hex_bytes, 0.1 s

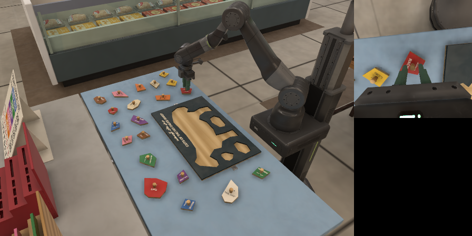R 44 907 1381, 1 100 0, 47 0 -88, 29. Base. Camera 945, -1 64 77, 100 1 0

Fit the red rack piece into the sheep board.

7FF801836800800800BD9800800800
